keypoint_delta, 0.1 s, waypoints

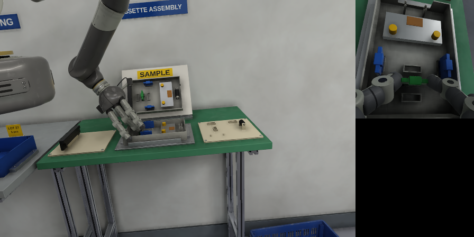R -172 296 874, 62 78 -13, 1 -18 -98, 33, tips 0 -30 175, 30 94 176, 0 27 177, -30 95 176. Base. Camera 338, -3 31 95, 100 8 0

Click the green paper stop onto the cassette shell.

R500502499500498488500504515t500531486i500501500m500454476 B500500500
